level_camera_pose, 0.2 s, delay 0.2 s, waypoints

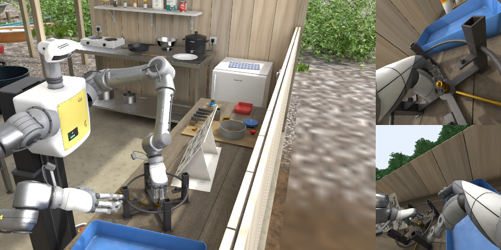R -260 683 829, 39 50 78, 90 0 -44, 104, tips 9 -10 133, 25 112 135, 7 113 135, -11 113 131. L -108 875 1042, 0 100 0, -35 0 94, 13, tips 16 -36 134, 26 -66 135, 6 -64 135, -11 -47 60. Base. Camera 933, 1 45 89, 100 -3 0
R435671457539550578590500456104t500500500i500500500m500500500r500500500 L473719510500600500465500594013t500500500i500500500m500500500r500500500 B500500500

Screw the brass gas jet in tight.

R435671457539549578589500455104 L473719510500600500465501594000t499486496i499508498m501504498 B501499500
